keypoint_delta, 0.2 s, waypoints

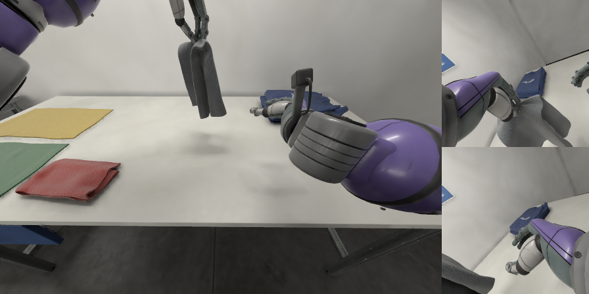R 108 167 354, -54 33 77, 82 1 57, 40, tips 15 20 124, 21 74 125, 4 74 125, -12 75 122. L -59 31 476, 25 95 18, -78 31 -54, 5, tips 12 -39 123, 21 -58 125, 4 -59 125, -12 -54 122. Base. Head 0 40. Camera 1169, 0 64 76, 100 0 0

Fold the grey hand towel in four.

R500500500496500497503500503t500500500i500499500m500500500r500500500 L500500500504498502496501497t505484494i499509496m500505498r500500500 B500500500
